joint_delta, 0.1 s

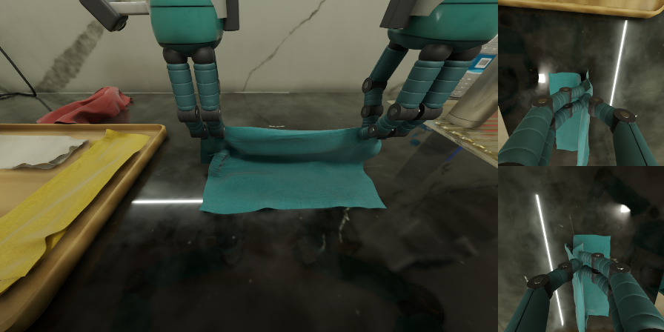R joints 83 62 -74 118 87 -84 -106, 393 -170 943, 4 -1 -100, -100 0 -4, 0, tips 0 -10 147, 12 6 147, -12 6 147. L joints 102 44 -92 110 -85 72 85, 392 50 942, 3 -1 -100, 100 0 4, 0, tips 0 7 145, 12 -3 146, -12 -2 146. Torso joints 488. Base. Head 0 42. Camera 192 0 1052, 74 0 -67, 0 -100 0

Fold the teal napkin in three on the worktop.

R484504492533471511528500t500526486i500482491m500481490 L492500490532473488535500t500481489i500515492m500515492
